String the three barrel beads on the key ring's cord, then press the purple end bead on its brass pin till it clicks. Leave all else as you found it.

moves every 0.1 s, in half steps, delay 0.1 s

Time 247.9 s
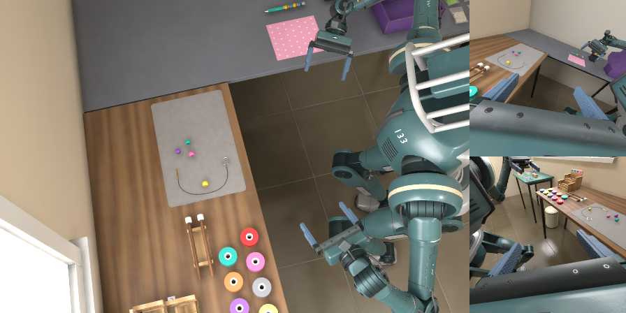C566 R556815459474539412404484521110e640787534 L542803342458530586589494545110e611846286

hold
R500496500 L500496500
R500484500e500484500 L500484500e500484500
R500468500e500466500 L500468500e500468502
R500454500e500456500 L500454500e500456500
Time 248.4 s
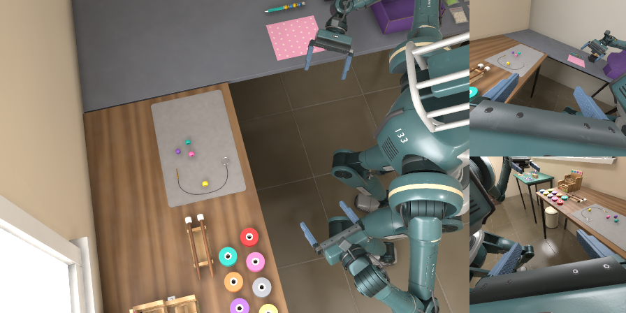C566 R556812459474539412404484521110e641786534 L542801342458530586589494545110e611844286

R500446500e500456500 L500446500e496450494
R500448500e500456500 L500448500e496450494
R500458500e500458500 L500458500e500458500
R500460500e500458500 L500460500e502460502
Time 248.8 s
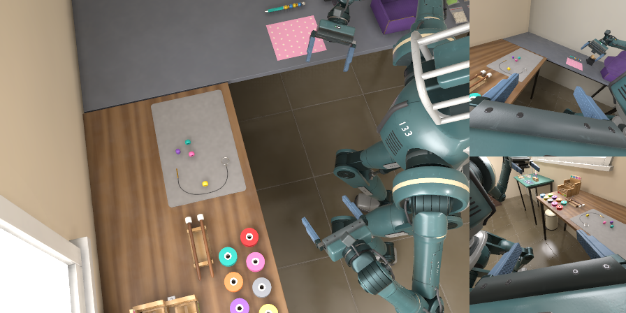C566 R556801459474539412404484521110e641777534 L542790342458530586589495545110e610834285

R500458500e500456500 L500458500e500458500
R500458500e500458500 L500458500e500458500
R500462500e500458500 L500462500e502460502
R500470500e498460500 L500470500e506468508
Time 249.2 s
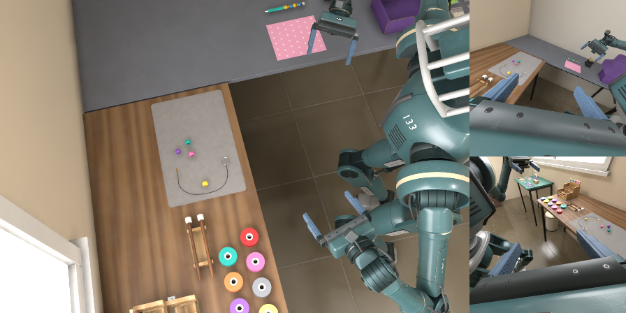C566 R556792459474539412404484521110e641767534 L542781342458530586589495545110e610825285

R500486500e500474500 Le506482508
hold
L500500500
hold
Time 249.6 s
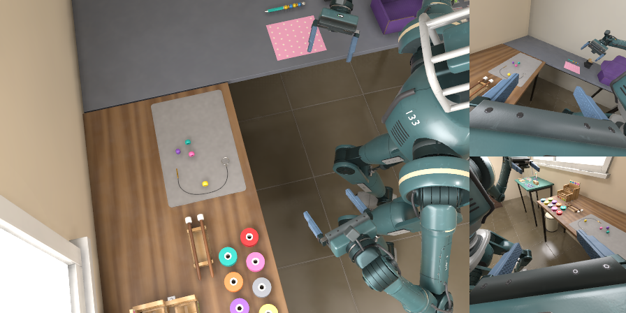C566 R556790459474539412404484521110e640762534 L542778342458530586589494545110e611821286

hold
R500498500
B504498503
B512493511
B523486520
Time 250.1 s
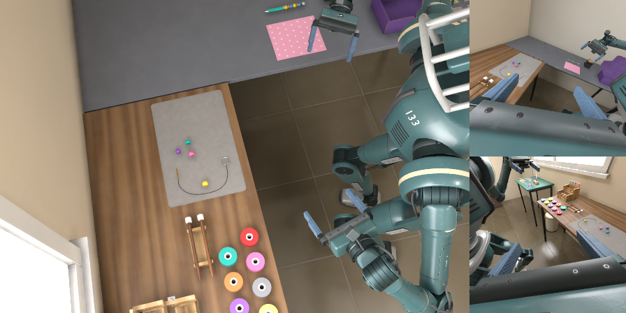C566 R556789459474539412404484521110e640762534 L542778342458530586589495546110e611821286

B534480528
B543476535
B550473541
B554470545
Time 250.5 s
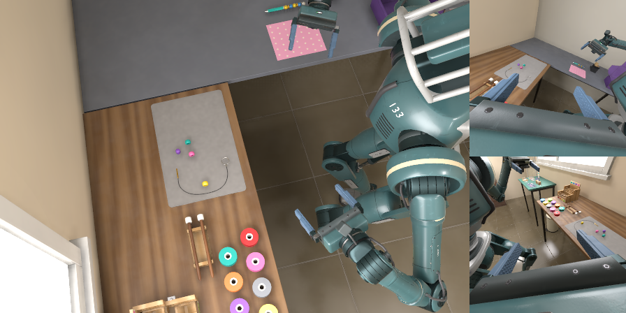C566 R539789463481539410402484513110e617762544 L535778344451530582585495552110e608821294

B557469548
B557469548
B556469547
B553471544
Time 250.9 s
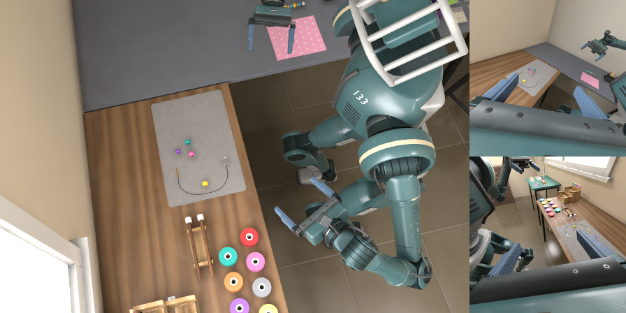C566 R509789465494539408401484499110e575762557 L521778348440530574577495564110e600821308

B547474539
B539478533
B530483526
B521488518
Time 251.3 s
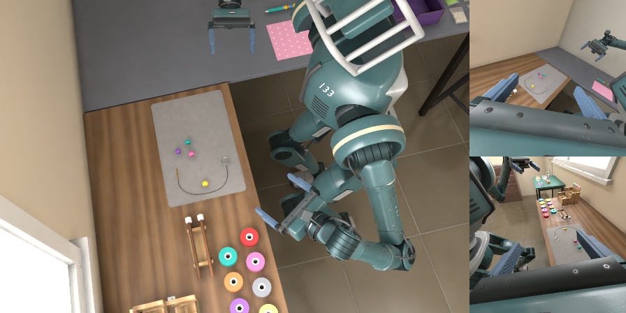C566 R482789464505539408402484488110e537762563 L508778349432530567569494573110e592821319

B510494508
hold
hold
hold
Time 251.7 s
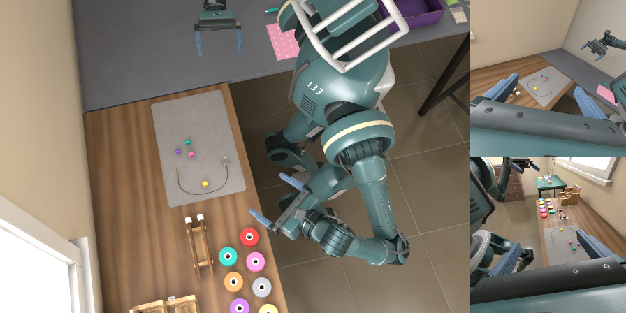C566 R475789464508539408403484484110e527762564 L505778349430530564566494575110e590820322

hold
hold
hold
R495514482503500499460 L481516506498504499460
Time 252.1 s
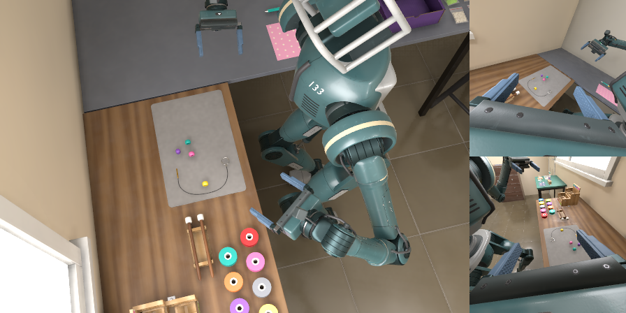C566 R476789464508539408403484485110e527762564 L505778349430530565566494575110e590820322

R488528460503500499460 L462532515494510498460
R482544439505498497460 L442546523492514498460
R479552428508498496460 L431554526490518497460
R478554424508500496460 L426560528490518497460
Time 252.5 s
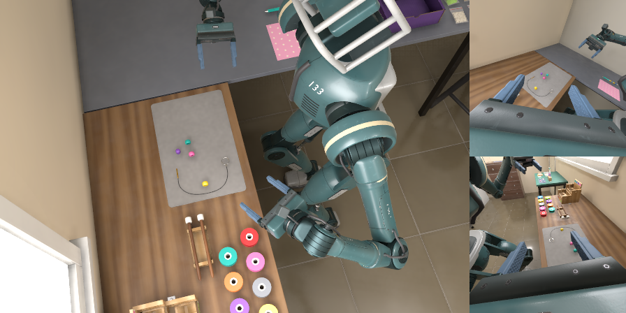C566 R473796454510542410402486483083e518770562 L496786353436534569572496569084e588819319

R477556423507500498460 L426562528490518497460
R477556423509500499464 L428560529490518497460
R477556423509500497500 L426560528489518496460
R479556422508500496500 L424562528489518496500
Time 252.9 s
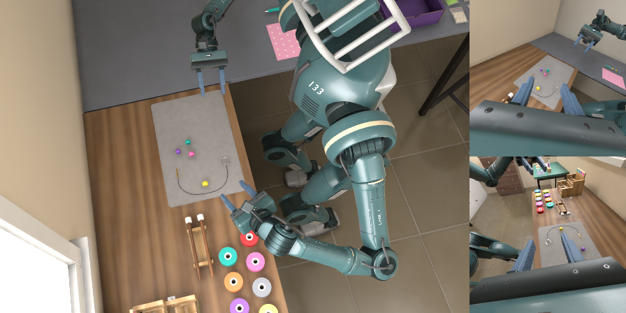C566 R468808437511546412402489482047e500787553 L480799359447541574581499559048e577812312

R478556424507500498500 L424560528489518496500
R478556424509500499500e444534432 L426560528490518497500
R478556426509498497500e448528428 L426560528490518497500
R478556426508498496500 L426560528490520497500
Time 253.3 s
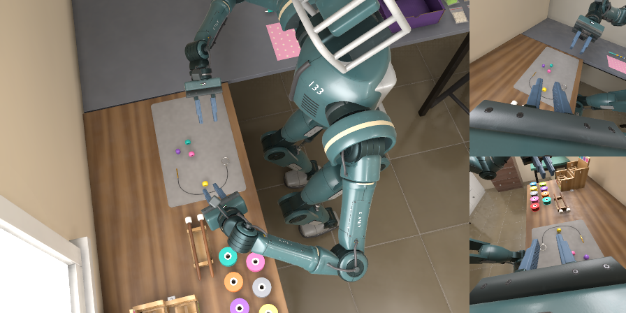C566 R464820420513551415402492480034e487797538 L464812364459548577588500547022e558813312

R479558424507500498500 L423560530489520496500
R479556424507500498500 L426560528489518496500
R478558424507500498500 L428562529489518496500
R483562429509500497500 L433566531490518497500
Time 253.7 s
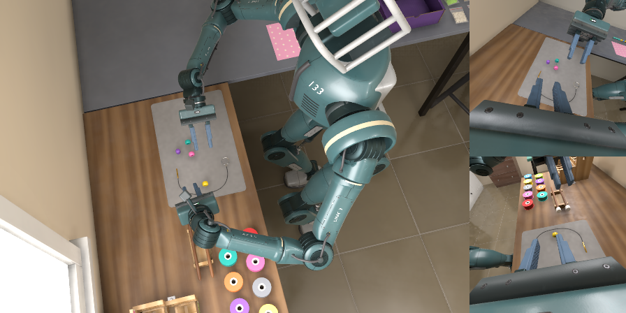C566 R459833404516555418402496479034e478804521 L448825370472555579594500534022e537816320

R488564433508500496500 L443570534490518499500
R496562446507500498500 L463568536490514499500
R503560459 L480562536490512497500
R504546474503500499500 L491550527494508498500
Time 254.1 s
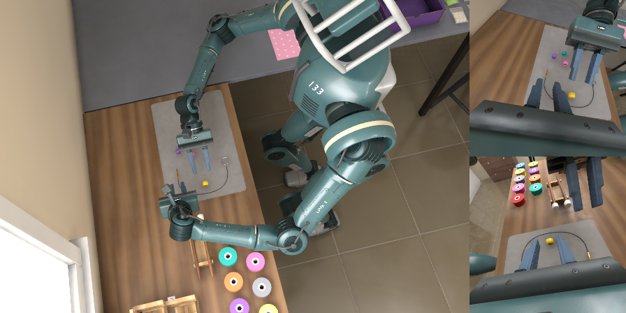C566 R457846391517559421402499478034e475809505 L438840378483561577598500521022e522815331

R504534482503500499500 L496534520496506499500
R503516490 L499518510
R501506498
hold
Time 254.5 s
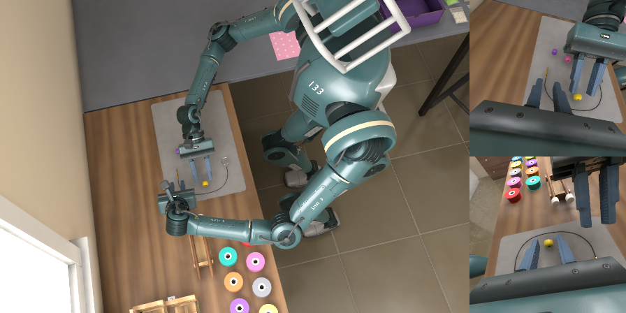C566 R458852387518560422402500478034e475812499 L437846381487563577598500517022e519816335

hold
R501510496
R503522490500498500500
R505524491
R502518494
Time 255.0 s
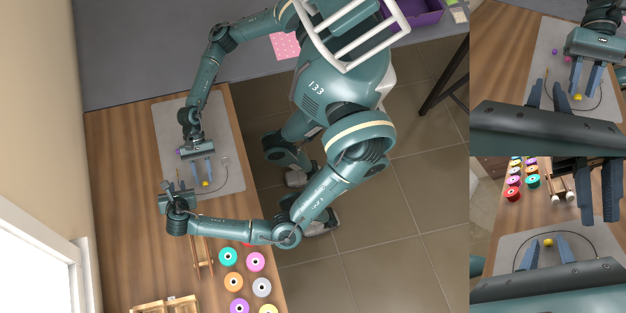C566 R458854386518560422403500478034e476813498 L437846381486563577598500518022e519816335

R501510496
hold
hold
R500500500500498500466
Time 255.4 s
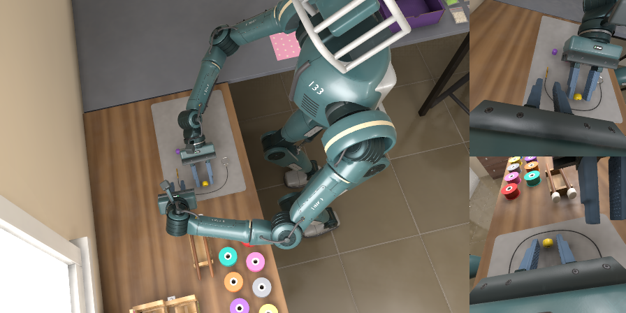C566 R459857385518560422403500477034e477814497 L437846381486563577598500518022e519816335

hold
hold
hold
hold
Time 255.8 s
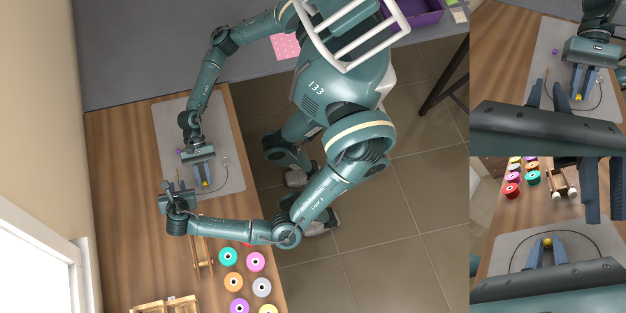C566 R459857385519560422403500476019e477814497 L437846381486563577598500518022e519816335

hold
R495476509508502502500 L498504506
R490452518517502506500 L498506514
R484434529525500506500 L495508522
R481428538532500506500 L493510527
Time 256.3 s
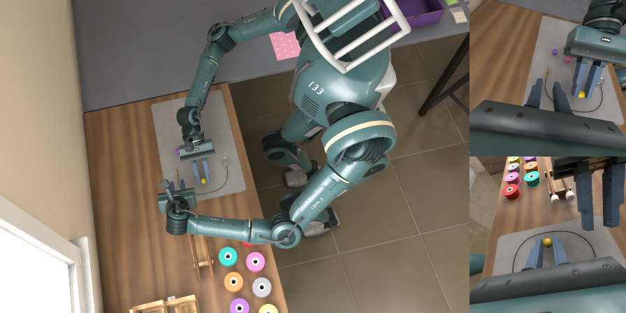C566 R458852387517565426403499477020e474809498 L436847382486563577598500518022e518816336

R478436541535500507500 L493512529
R478450543537500508500 L493514529
R478458543537500508500 L495516528e495512522
R478462541537500508500 L496516524
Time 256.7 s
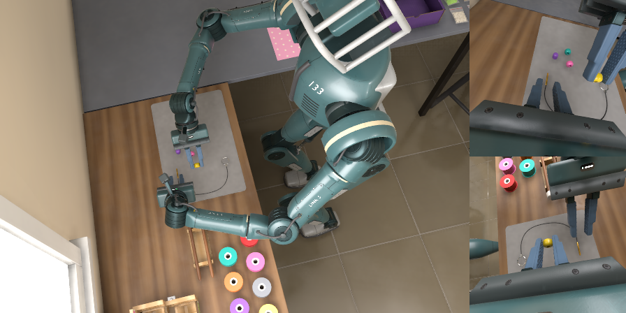C566 R453839396513582444403500477019e467794498 L435850388487563577598500518022e517817339

R479466539533502509500 L496516518499500502500
R481468534529502507500 L496514511
R485476527523500505500 L498512508
R490484518516500503500 L498508506
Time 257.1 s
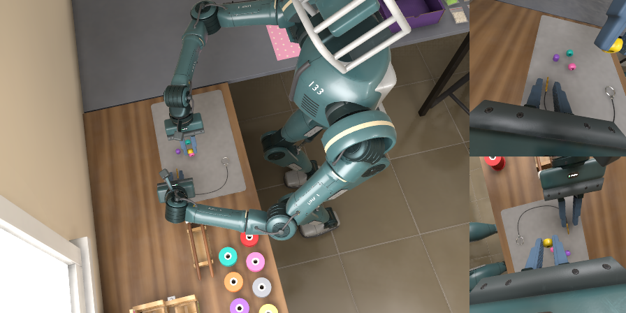C566 R449831404507594466402499478019e464783495 L434853393486563576598500517022e516819342

R497492510508500501500
R499498502 L501502503
hold
hold
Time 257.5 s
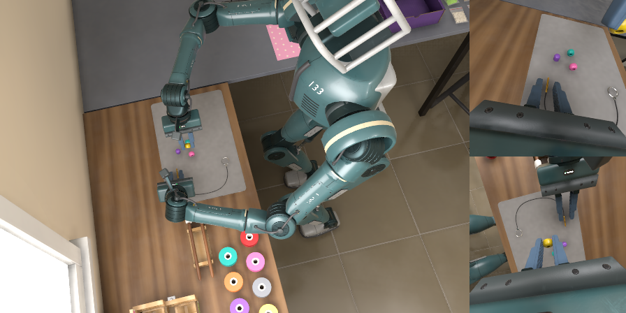C566 R447829407506596473402500478019e463780494 L434854393486563576598501517022e516819343

hold
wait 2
L500504500
L500508500
L500510500501498498500
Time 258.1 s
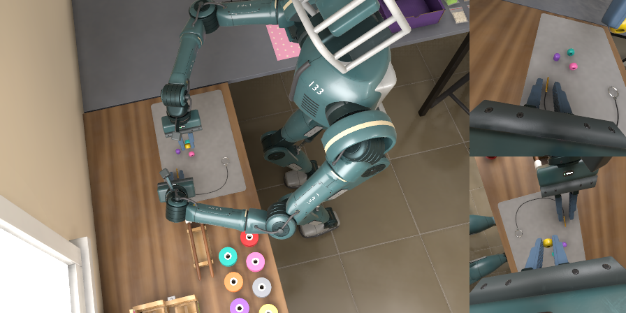C566 R447829407506596473402500478019e463780494 L434855393486563576598501517022e516819343

L500510500
L500508500
L499508502500498500500
L501508503
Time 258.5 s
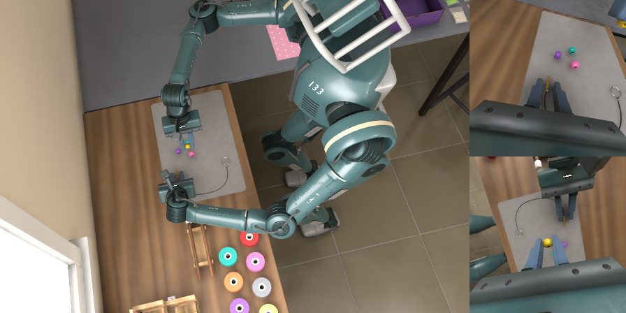C566 R447829407506596473402500478019e463780494 L434856393486563576598500519022e516820343

L501508503
L499508502
L499506502
L500500500
hold
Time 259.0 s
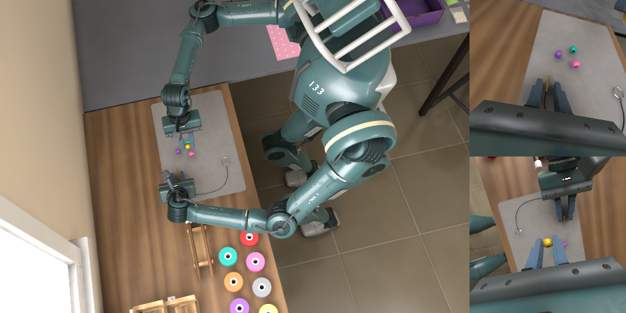C566 R447829407506596473402500478019e463780494 L434858394485563576598500519022e517820344

hold
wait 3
L500500500500500500478
hold
hold
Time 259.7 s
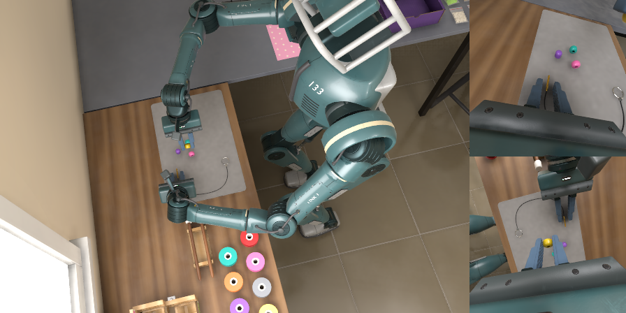C566 R447829407506596473402500478019e463780494 L434858394485563576598500519018e517820344

hold
hold
hold
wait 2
L511490499510500503500
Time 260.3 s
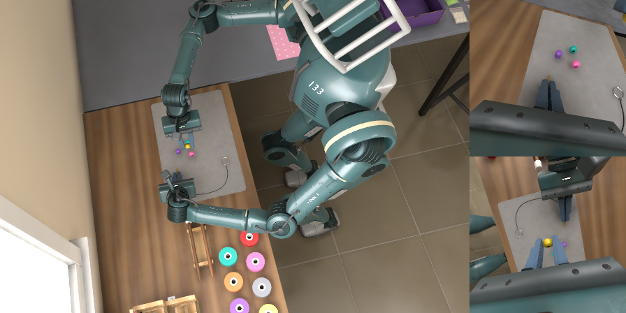C566 R447829407506596473402500478019e463780494 L434858394485563576598500519003e517820344

L521480499518500504500
L530470497528500505500
L535462497534498507500
L539458498537498508500
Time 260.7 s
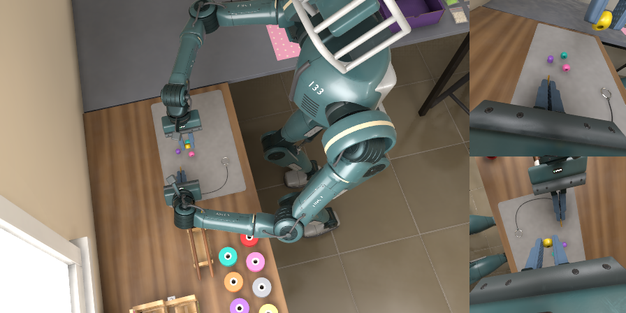C566 R447829407506596473402500478019e463780494 L439853393483550585598500520003e522823341

L539458496537500508500
L537458497538500506500
L534456498536498505500
L523456505534498507500
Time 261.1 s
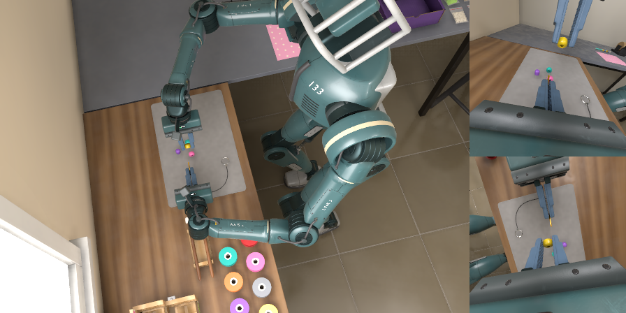C566 R447829407506596473402500478019e463780494 L447844393480525595598500521003e532830340

L511458512529500507500
L501466515522500505500
L498476512514500502500
L500486506508500501500
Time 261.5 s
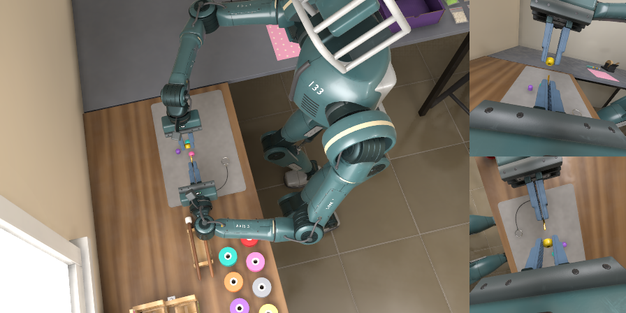C566 R447829407506596473402500478019e463780494 L449836395478506597598500522003e536833342

L499494502
hold
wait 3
R504504495
R506508487
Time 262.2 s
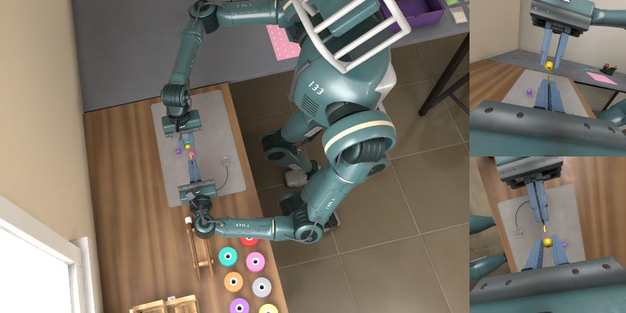C566 R447829407506596473402500478019e463780494 L449834396478503598598500522003e536834343

R507512483
R507512485
R505512485
R503510484
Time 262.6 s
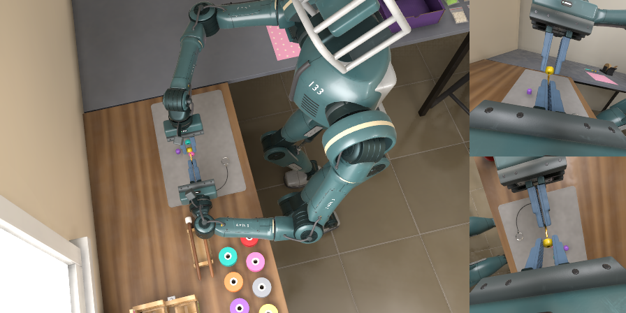C566 R449831404506596473402500478019e463781491 L449834396478503598598500522003e536834343

R503510484
R502510486500500500510
R502508492500500500508
R501502498
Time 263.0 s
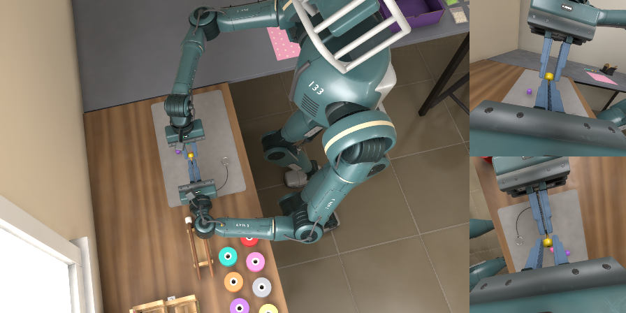C566 R449833400506596473402500478023e463782488 L449834396478503598598500522003e536834343

hold
R499498502
R497498510
R496498518
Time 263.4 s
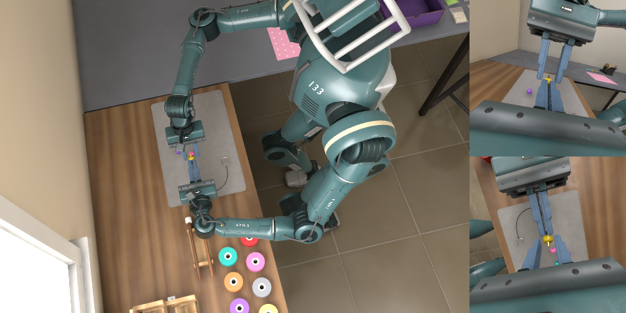C566 R449834400506596473402500478027e463782488 L449834396478503598598500522003e536834343

R498498514
hold
R500500500
R500500500500500500473
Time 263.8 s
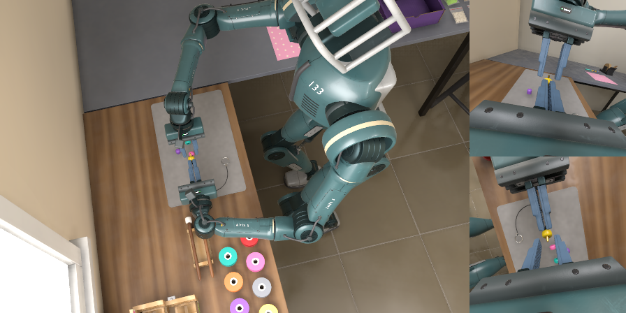C566 R449833403506596473402500478027e463782490 L449834396478503598598500522003e536834343

hold
hold
hold
hold
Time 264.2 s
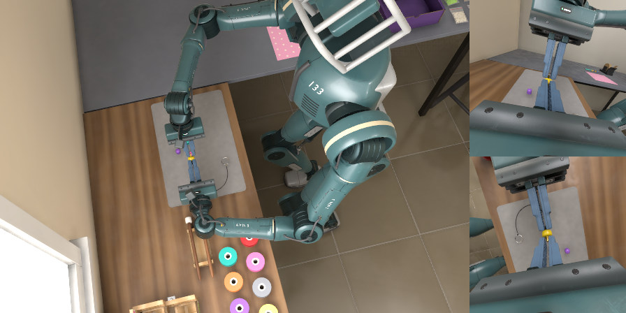C566 R449833403506596473402500478004e463782490 L449834396479503598598500521003e536834343

hold
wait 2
L500500500500500500526
hold
hold
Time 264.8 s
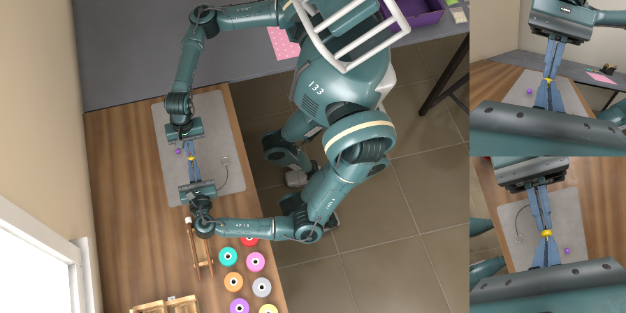C566 R449833403506596473402500478003e463782490 L449834396479503598598500521009e536834343

hold
hold
hold
hold
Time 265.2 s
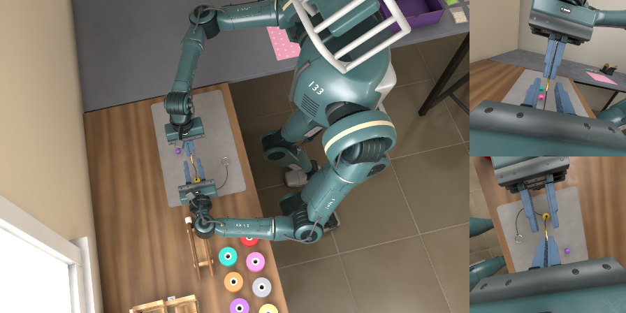C566 R449833403506596473402500478003e463782490 L449834396479503598598500521029e536834343

hold
hold
hold
hold
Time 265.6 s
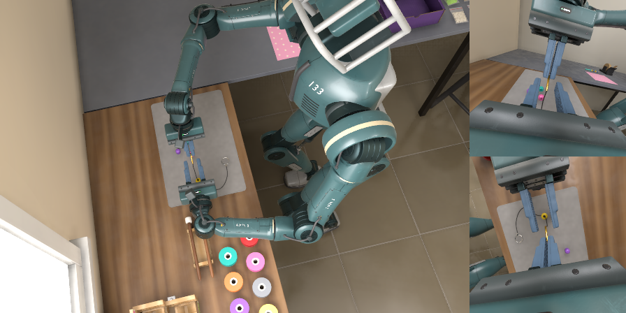C566 R449833403506596473402500478003e463782490 L449834396479503598598500521029e536834343

hold
L500500500500500500471
hold
hold
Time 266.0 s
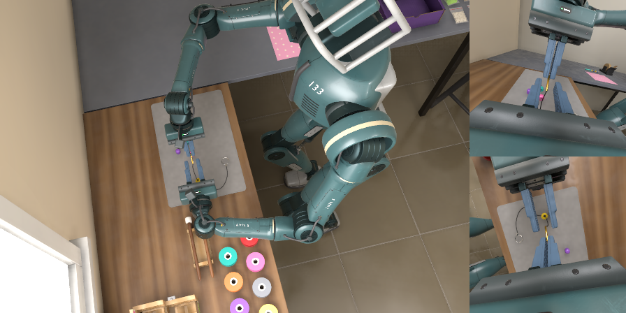C566 R449833403506596473402500478003e463782490 L449834396479503598598500521020e536834343

hold
hold
hold
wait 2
R500500500500500500510
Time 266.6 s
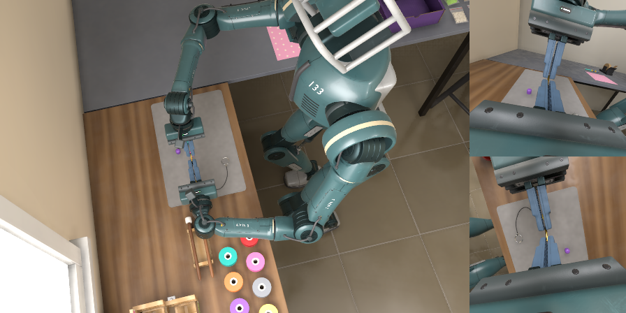C566 R449833403506596473402500478003e463782490 L449834396479503598598500521003e536834343

hold
hold
hold
R499500504500500500521
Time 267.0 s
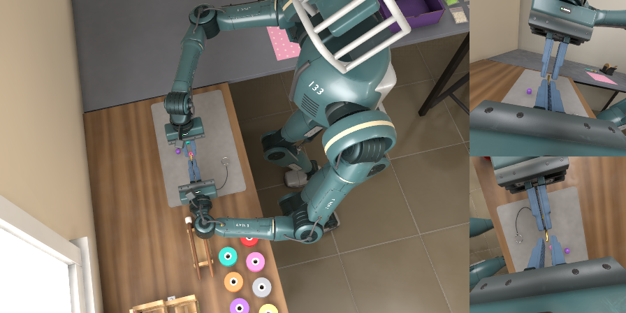C566 R449833403506596473402500478013e463782490 L449834396479503598598500521003e536834343

R496494520496498499500
R492490537489496496500
R490500545481494494500
R490514543475492492500
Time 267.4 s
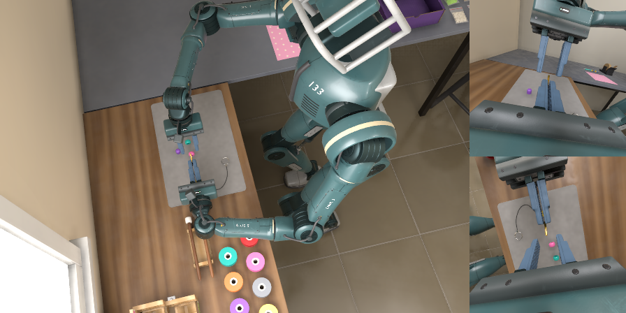C566 R448832407507595470403500477034e464783496 L449834396479503598598500521003e536834343

R491528533471490491500
R495536523470488490500
R494540519470490490500
R495540515471492491500
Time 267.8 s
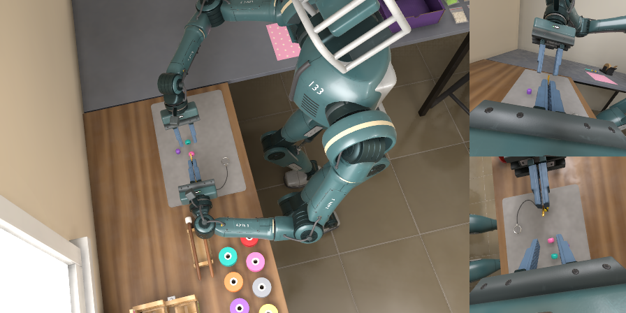C566 R446837414516586452405501470034e468791509 L449834396479503598598500521003e536834343

R497546510475492492500
R500548500479492493500
R502542494485496495500
R502532492492498498500
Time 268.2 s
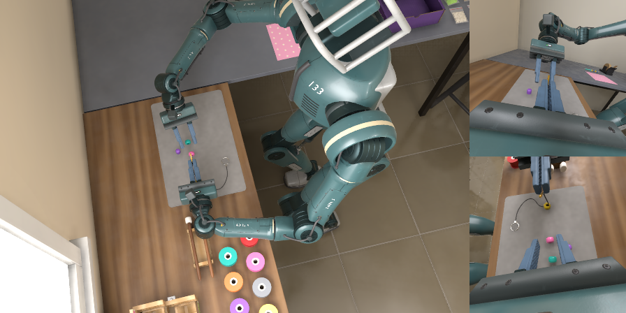C566 R446846416524575438407501464034e473800513 L449834396479503598598500521003e536834343

R502516494
R501506498
hold
hold
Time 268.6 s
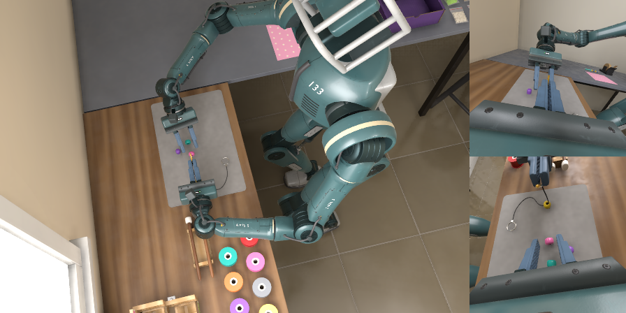C566 R446851415526572436407500463034e474803512 L449834396479503598598500521003e536834343

R502514494499500502494
R504528487
R504532487500502500500
R504524489
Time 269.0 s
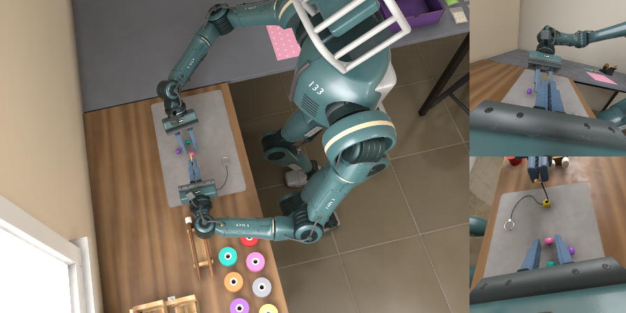C566 R446854414525572436407500463028e474805511 L449834396479503598598500521003e536834343

R504514495
R503506499
hold
R500500500500500500472
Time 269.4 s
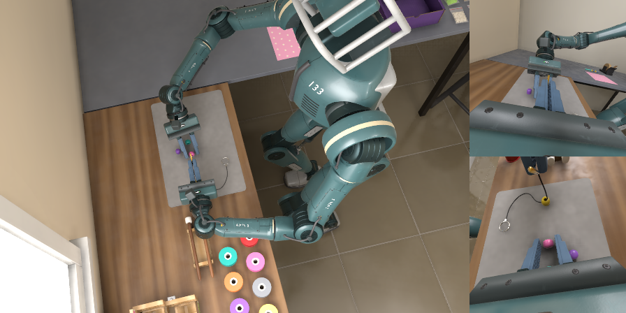C566 R447857412525572435407500464028e475806509 L449834396479503598598500521003e536834343

hold
hold
hold
hold
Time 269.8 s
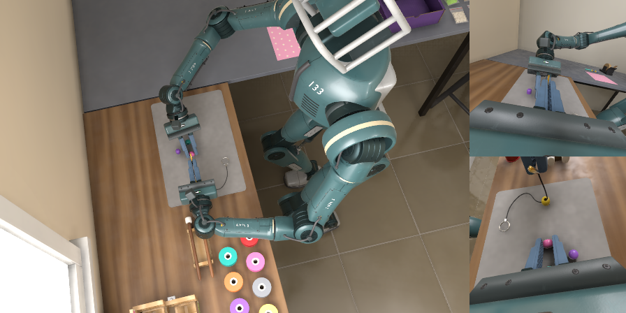C566 R447857412525572435407500464019e475806509 L449834396479503598598500521003e536834343

hold
R499474497506502502500
R499448496513504504500
R499434496525506508500
R501432496532508510500
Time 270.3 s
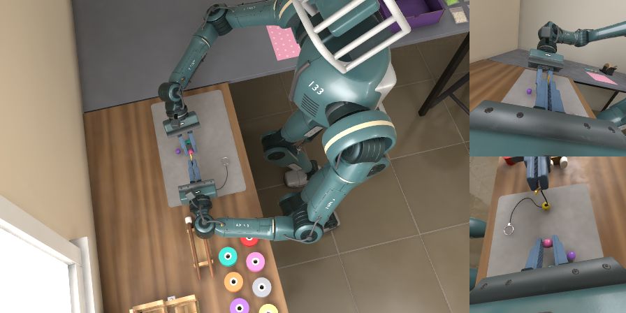C566 R447850412522577440406500466019e473803510 L449834396479503598598500521003e536834343

R501434498534510511500
R500440500535510509500
R499444502535510509500
R500446500535510509500
